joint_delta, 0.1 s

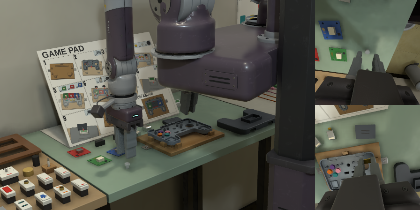R joints -10 37 48 115 10 -33 13, 301 -167 71, 22 -6 -97, -21 -98 1, 17. L joints -12 12 88 79 -9 1 -81, 279 141 50, 0 0 -100, -97 23 0, 28. Torso joints 806. Base. Camera -493 962 546, 60 -74 -32, -78 -62 -4

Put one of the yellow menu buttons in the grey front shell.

R340504526498558468623494 L499501500499500500501500 B500500500
